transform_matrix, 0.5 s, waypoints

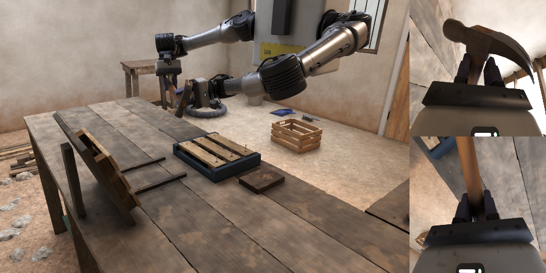R 427 -263 206, 13 31 -94, 93 -36 1, 25. L 487 -114 207, 93 -35 -13, 12 -5 99, 30. Base. Camera 1048 726 493, -57 -72 -40, -78 63 -1
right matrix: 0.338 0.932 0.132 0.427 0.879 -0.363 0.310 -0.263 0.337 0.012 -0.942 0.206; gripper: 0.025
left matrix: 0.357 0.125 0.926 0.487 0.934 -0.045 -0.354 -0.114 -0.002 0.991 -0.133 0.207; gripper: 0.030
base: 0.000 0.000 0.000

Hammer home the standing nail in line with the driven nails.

right matrix: 0.412 0.909 -0.069 0.427 0.851 -0.356 0.386 -0.262 0.326 -0.218 -0.920 0.206; gripper: 0.000
left matrix: 0.356 0.124 0.926 0.492 0.934 -0.047 -0.353 -0.112 0.000 0.991 -0.132 0.206; gripper: 0.029
